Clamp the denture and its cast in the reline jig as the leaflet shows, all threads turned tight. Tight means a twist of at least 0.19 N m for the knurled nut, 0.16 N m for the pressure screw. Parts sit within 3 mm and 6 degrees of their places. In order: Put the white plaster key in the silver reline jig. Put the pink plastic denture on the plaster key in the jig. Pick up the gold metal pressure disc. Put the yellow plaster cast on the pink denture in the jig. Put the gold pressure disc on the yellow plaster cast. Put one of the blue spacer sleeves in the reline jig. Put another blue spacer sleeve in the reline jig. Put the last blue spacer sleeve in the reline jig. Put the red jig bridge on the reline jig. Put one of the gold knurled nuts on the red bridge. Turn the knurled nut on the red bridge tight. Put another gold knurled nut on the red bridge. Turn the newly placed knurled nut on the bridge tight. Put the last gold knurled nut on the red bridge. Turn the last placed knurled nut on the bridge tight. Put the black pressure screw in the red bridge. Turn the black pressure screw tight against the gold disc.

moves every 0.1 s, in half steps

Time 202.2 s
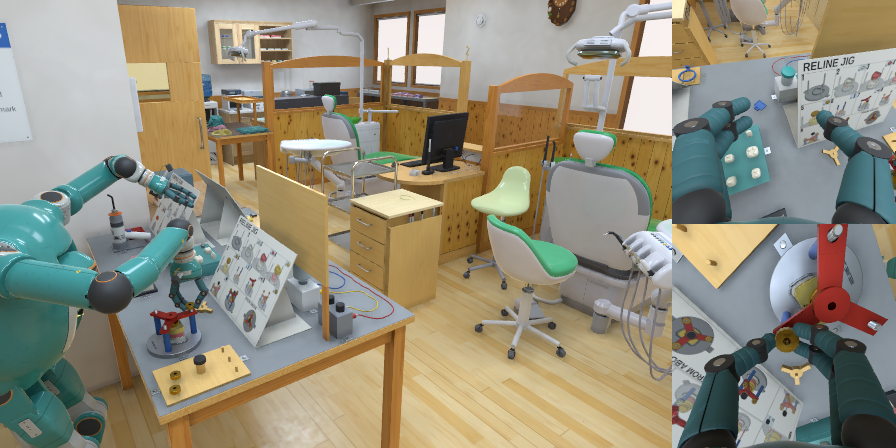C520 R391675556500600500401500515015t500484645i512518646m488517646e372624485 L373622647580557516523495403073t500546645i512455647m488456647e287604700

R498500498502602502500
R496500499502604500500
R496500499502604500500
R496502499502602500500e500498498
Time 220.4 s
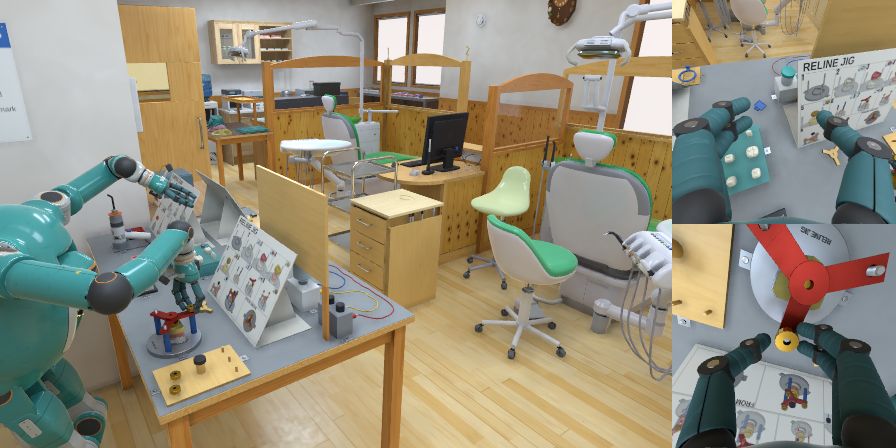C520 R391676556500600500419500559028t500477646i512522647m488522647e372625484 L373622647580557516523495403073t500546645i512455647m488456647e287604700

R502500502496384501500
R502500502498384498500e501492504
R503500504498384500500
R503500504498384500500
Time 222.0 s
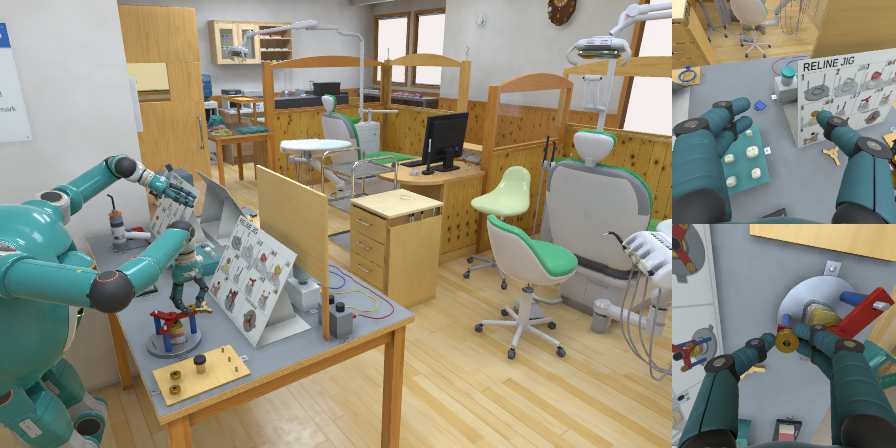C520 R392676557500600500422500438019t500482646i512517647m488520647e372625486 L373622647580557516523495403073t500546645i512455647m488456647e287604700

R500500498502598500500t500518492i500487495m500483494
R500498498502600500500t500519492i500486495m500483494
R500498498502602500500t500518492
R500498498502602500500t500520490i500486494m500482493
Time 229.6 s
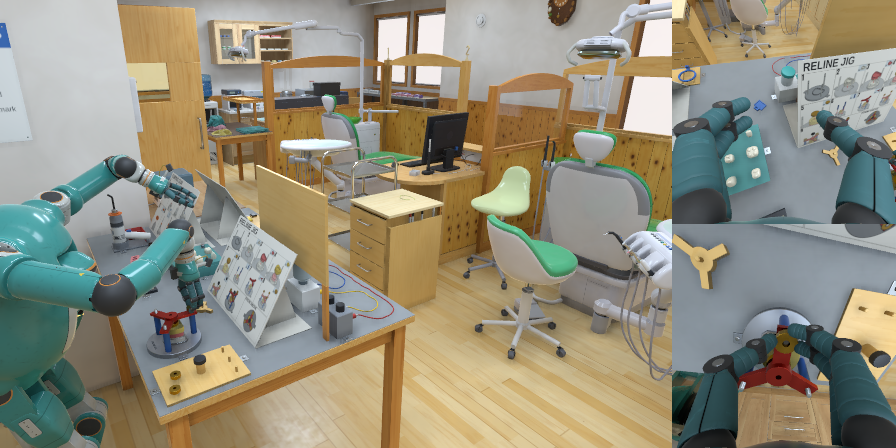C520 R391676558500600500565499424014t500484645i512512645m488518647e372628487 L373622647580557516524495403073t500546645i512455647m488456647e287604700

R500500500502562500500t500521490i500487495m500477491
R500502500502560500500t500522489i500486494m500476490
R500502500502560502500t500523489
R498500500502560502500
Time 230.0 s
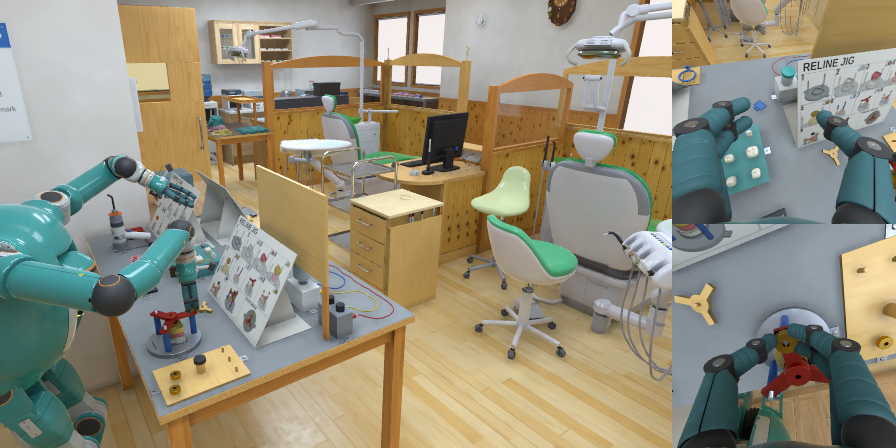C520 R392676558500600500525500403013t500484645i512512645m488518647e372628487 L373622647580557516523495403073t500546645i512455647m488456647e287604700

R498502502502556500500
R498502502500536500500
hold
hold
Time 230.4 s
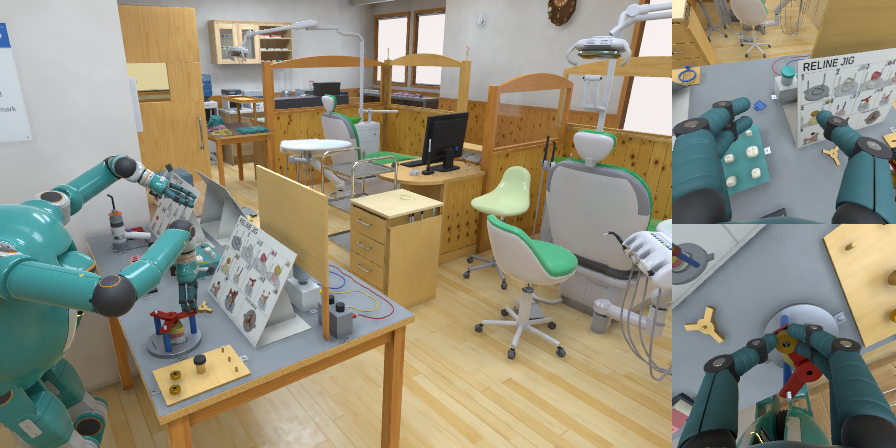C520 R392676557500600499503499400013t500485645i512511645m488518647e372628487 L373622647580557516523495403073t500546645i512455647m488456647e287604700

R500500500500500500500
hold
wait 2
R498500502502496500500t500519491i500489496m500479492
R496500503502488500500t500508497i500496498m500491497
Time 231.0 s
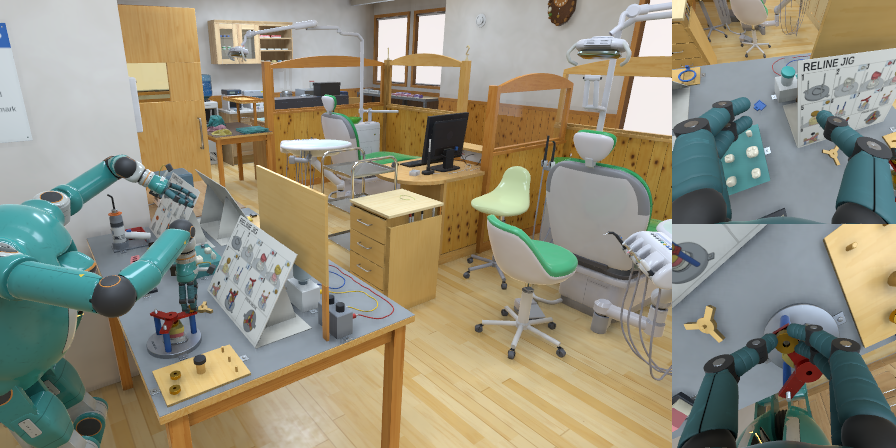C520 R392676557500600499505499400013t500484645i512511645m488518647e372628487 L373622647580557516523495403073t500546645i512455647m488456647e287604700

R496502503500450500500t500499500i500501500m500501500
R494502503498408500500t500498500i500502500m500502500
R494502501498388500500t500497500i500502500m500503500
R496502499498386500500t500496500i500503500m500503500
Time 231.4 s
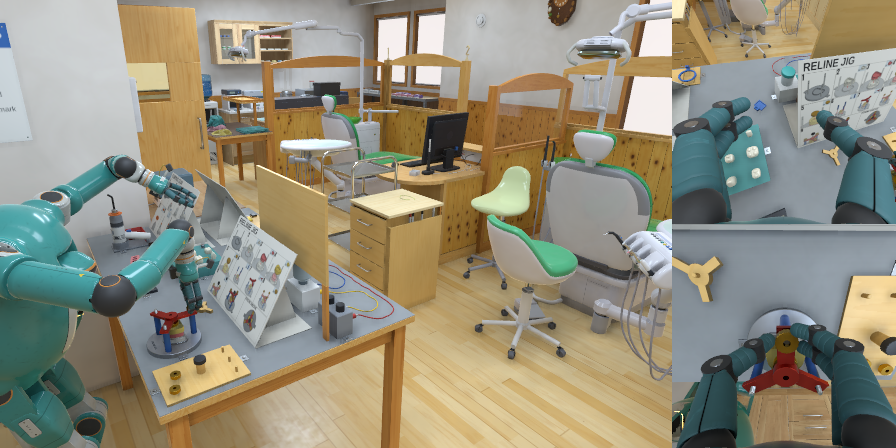C520 R391676558500600500565500424020t500481645i512515646m488522647e372628487 L373622647580557516524495403073t500546645i512455647m488456647e287604700

R498500498498386500500t500495500i500506500m500503500
R498500498498386500500i500508500
R498500498498386500500i500506500m500500499
R497500496498386500500i500503501
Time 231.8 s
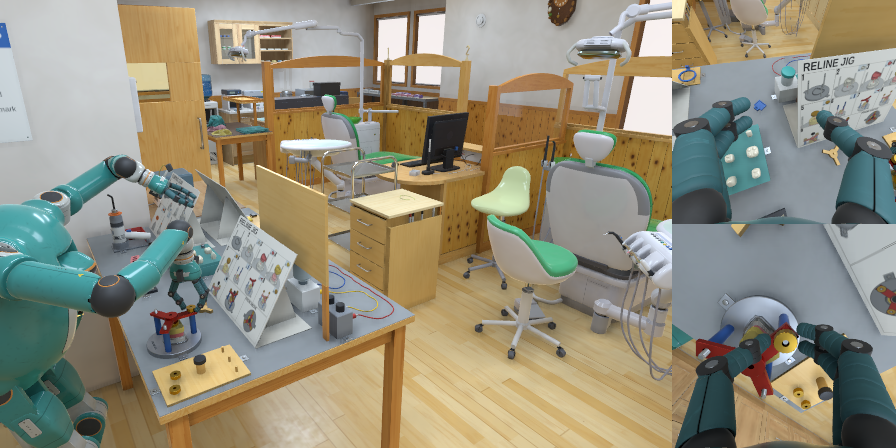C520 R390676558500600500600500499028t500477645i512522646m488523647e372628486 L373622647580557516523495403073t500546645i512455647m488456647e287604700

R499500496498388500500m500499500e499490494
R499500496498388500500
R500500498498386500500
R500500498498386500500
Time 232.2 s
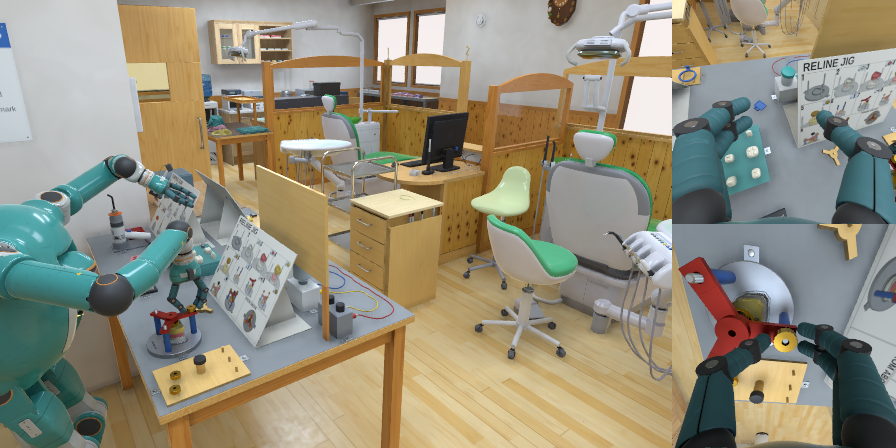C520 R390676557500600500567500574029t500477645i512523647m488523647e372626485 L373622647580557516524495403073t500546645i512455647m488456647e287604700

R502500498498386500500
R504500497498386498500
R504500497498386498500
R502500498498386500500
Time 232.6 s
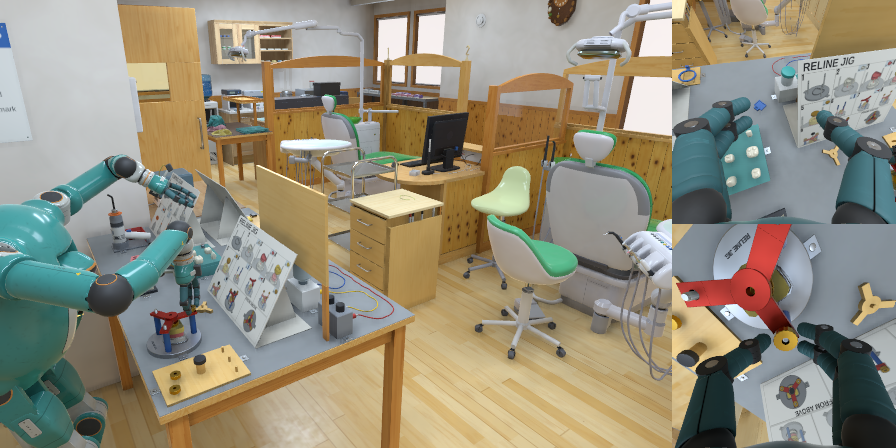C520 R391676556500600500488500599028t500477645i512523647m488523647e371626485 L373622647580557516523495403073t500546645i512455647m488456647e287604700

R502500500496388501500
R504500499498394500500e500490502
R502500500498434500500
R502500500500476500500
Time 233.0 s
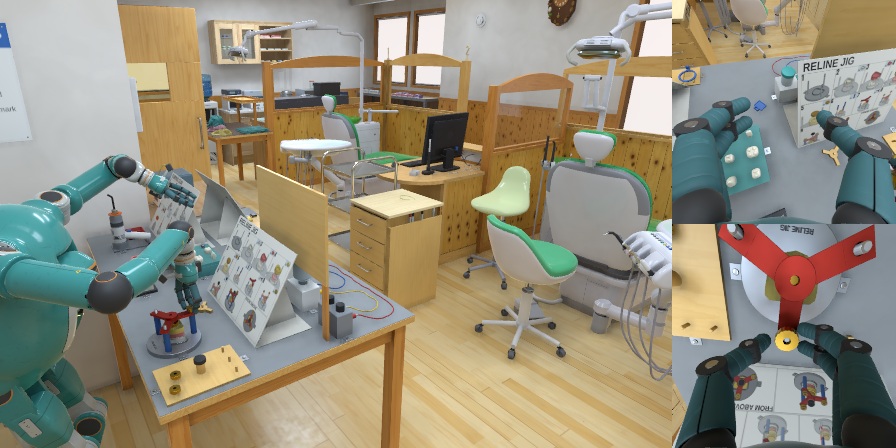C520 R391676556500600500433500575028t500477645i512523647m488523647e371625485 L373622647580557516523495403073t500546645i512455647m488456647e287604700

hold
R500500500
Rt500503501i500496500m500495500
R500500500500502500500t500510501i500490500m500489500
R500500500500506500500t500506498i500495498m500494498
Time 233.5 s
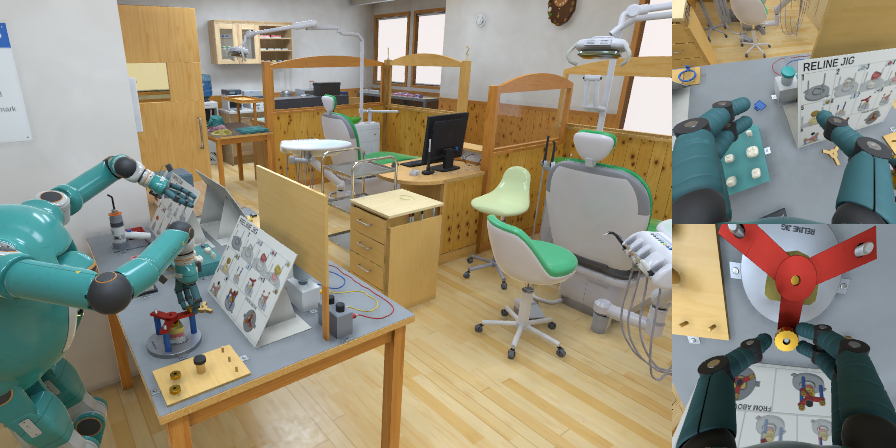C520 R391676556500600500433499575022t500479646i512520647m488519647e371625485 L373622647580557516523495403073t500546645i512455647m488456647e287604700

R500500500500510500500t500503500i500499500m500499500
R500500498500518500500t500506498i500495498m500494498
R500498498500536500500t500516495i500488497m500487496
R500500500500554500500t500524489i500480493m500479492
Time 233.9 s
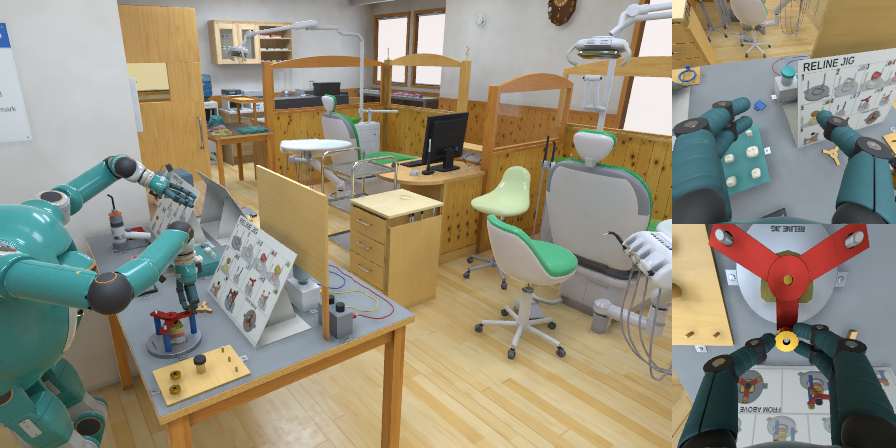C520 R391676556500600500446500584017t500484645i512517646m488518647e371625485 L373622647580557516523495403073t500546645i512455647m488456647e287604700

R498500500502562500500t500525488i500479492m500478491
R498500500502562500500
R498498500500562500500t500524487i500481492
R498498502500562500500
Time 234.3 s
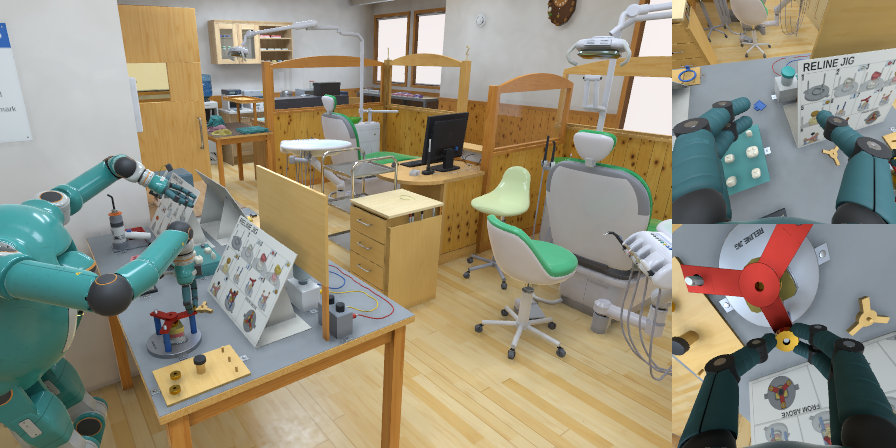C520 R391677556500600500489500599014t500484645i512516646m488516647e371626485 L373622647580557516523495403073t500546645i512455647m488456647e287604700

R498498502502562500500
R498498502502564500500e500496500
R498498502502564500500
R498498502502562500500
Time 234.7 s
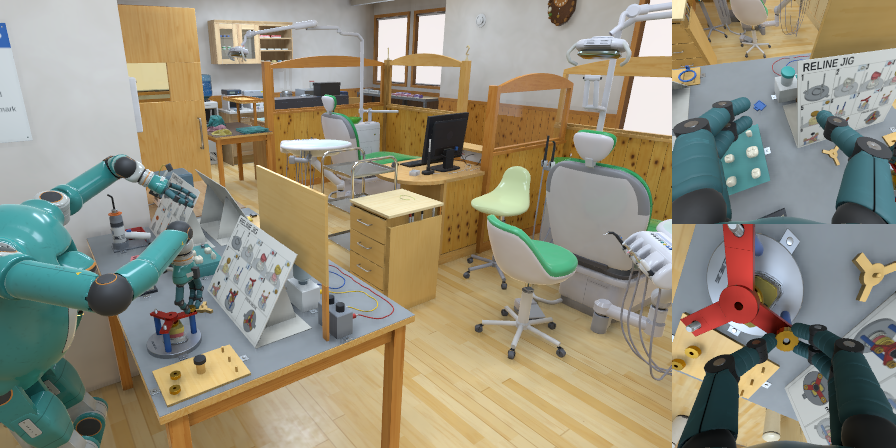C520 R390677556500600500530500595014t500484645i512516646m488516647e371626485 L373622647580557516523495403073t500546645i512455647m488456647e287604700

R499498504502562500500
R499498504500562500500
R501498504500562500500
R501498504502562500500
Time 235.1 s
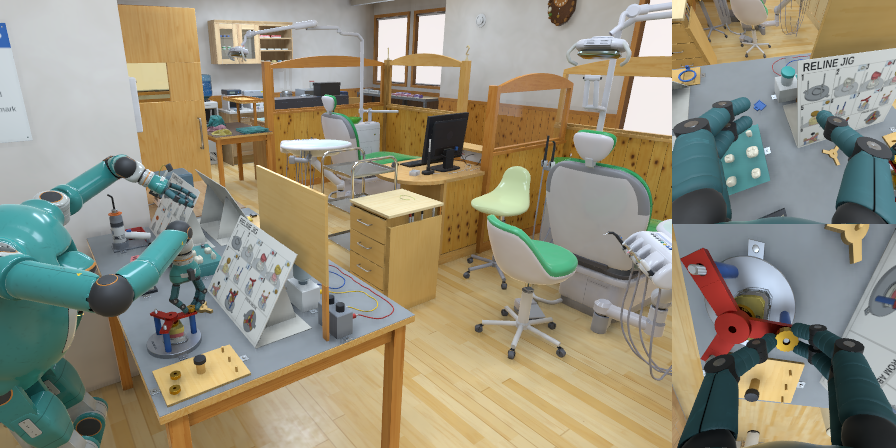C520 R390677556500600500574500567014t500484645i512516646m488516647e372627485 L373622647580557516524495403073t500546645i512455647m488456647e287604700

R501498504502562500500e502496500
R501498504502562500500
R501498504502562500500
R501498504502562500500
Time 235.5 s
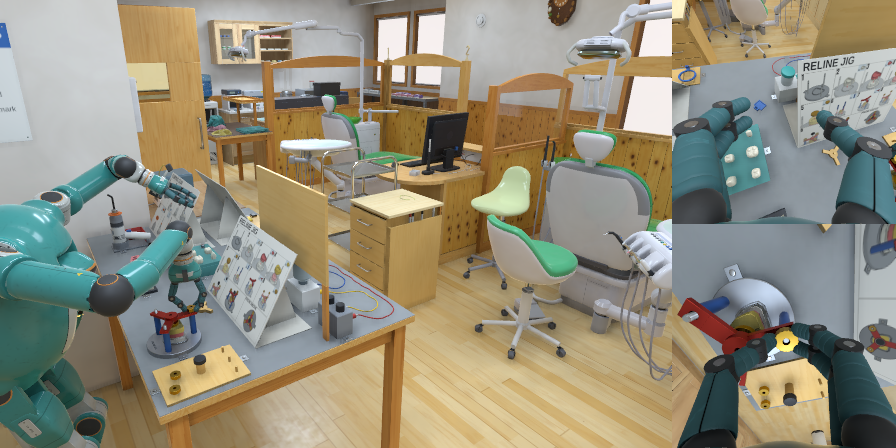C520 R390677557500600500596500527014t500484645i512516646m488516647e372627485 L373622647580557516523495403073t500546645i512455647m488456647e287604700

R503498506502564500500
R503498506502564500500
R503498504502562500500
R503498504502562500500
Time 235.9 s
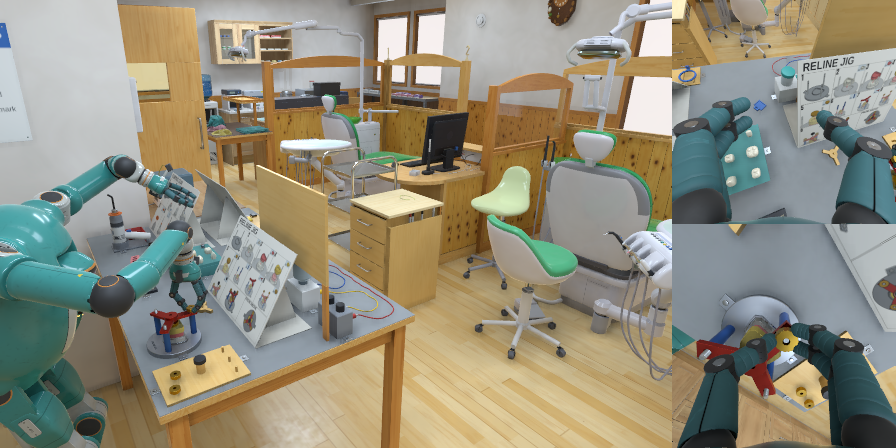C520 R390677557500600500598500480014t500484645i512516646m488516647e372628486 L373622647580557516523495403073t500546645i512455647m488456647e287604700

R503498504502562500500
R505498503502562498500e501494504
R505498503502562498500
R505498503502564500500
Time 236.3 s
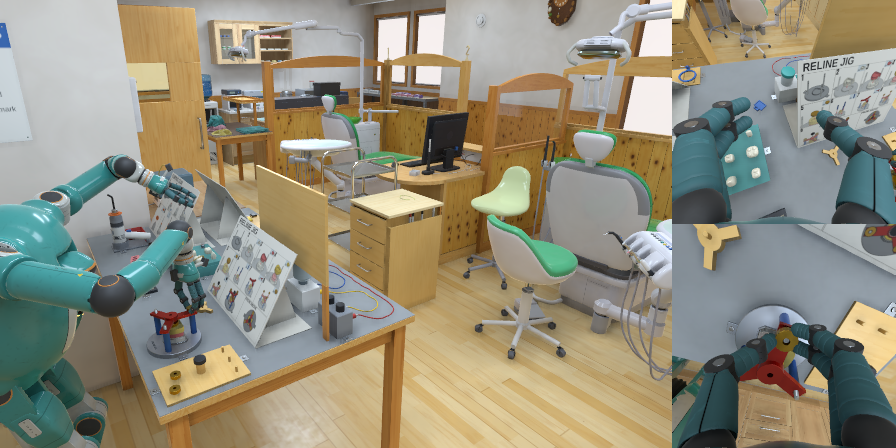C520 R390677557500600500579500438014t500484645i512516646m488516647e372628486 L373622647580557516523495403073t500546645i512455647m488456647e287604700

R505498503502564500500
R505498503502562500500
R507498503502562500500
R506498501500564500500
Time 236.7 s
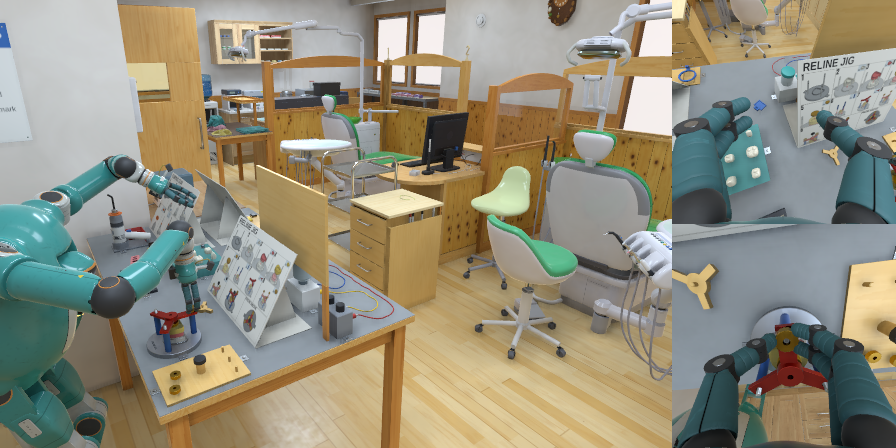C520 R391677557500600500542500409014t500484645i512516646m488517647e372629486 L373622647580557516523495403073t500546645i512455647m488456647e287604700

R506498501500564500500
R506498501502558498500
R504498501502536498500e500494498
hold
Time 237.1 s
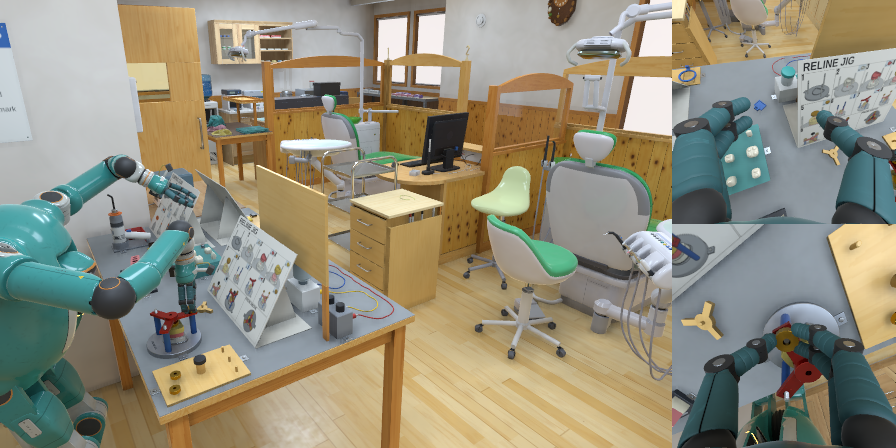C520 R391677557500600500505500400014t500484645i512516646m488517647e372629487 L373622647580557516523495403073t500546645i512455647m488456647e287604700

R504498501500504500500
hold
hold
R500500500500500500500
hold
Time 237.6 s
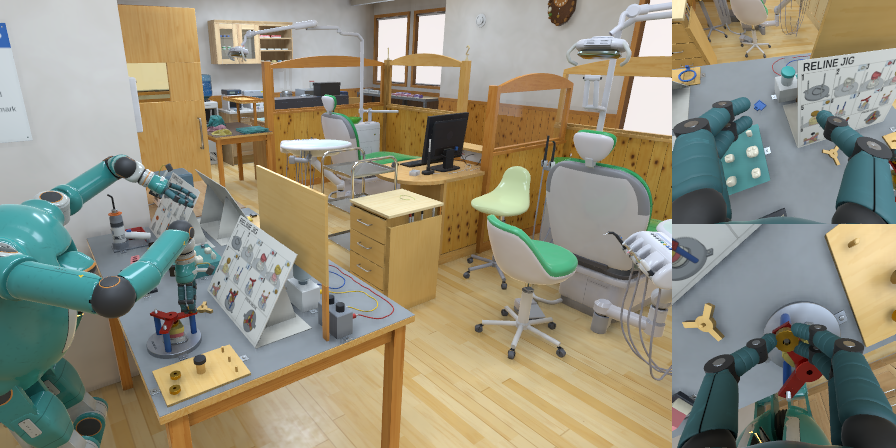C520 R391677557500600499504499400014t500484645i512516646m488517647e372629487 L373622647580557516523495403073t500546645i512455647m488456647e287604700

hold
hold
R502498502500500500500t500520490i500484493m500481492
R504498501500492500500t500509497i500493498m500492498
R502496502500452498500t500499500i500501500m500501500
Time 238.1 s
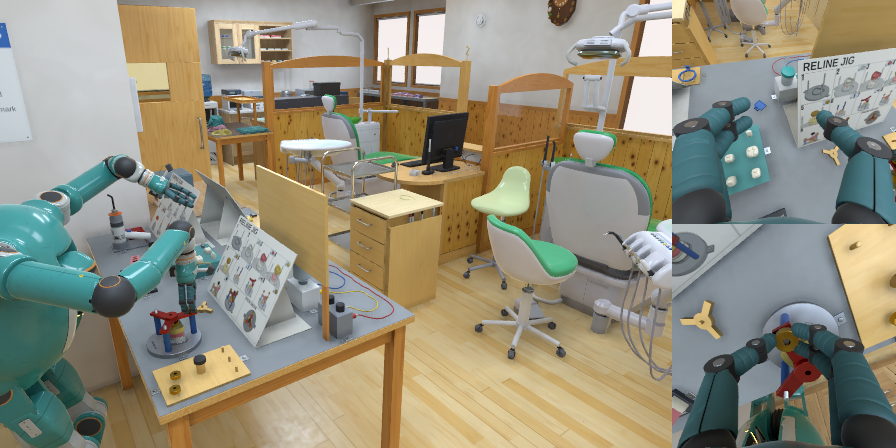C520 R391677557499600499512499401016t500484645i512516647m488517647e372629487 L373622647580557516523495403073t500546645i512455647m488456647e287604700

R500496500500410498500t500498500i500502500m500502500
R500498500500390500500t500497500i500503500m500503500
R500500500498386500500t500497500i500503500m500503500
R498500498498386500500t500495500i500504500m500503499
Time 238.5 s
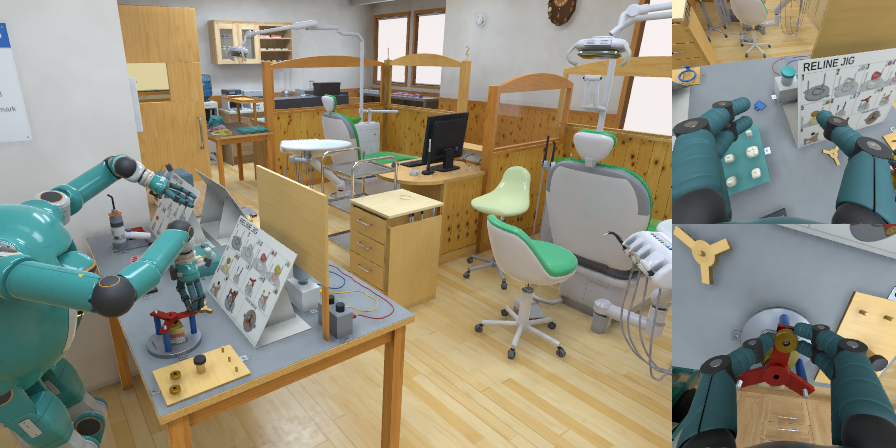C520 R391676558500600500580500440023t500480645i512520647m488521647e372628486 L373622647580557516524495403073t500546645i512455647m488456647e287604700

R495500497498386500500t500495500
R497500496498386500500t500497500
R497500496498386500500e499490496
R500500498498386500500
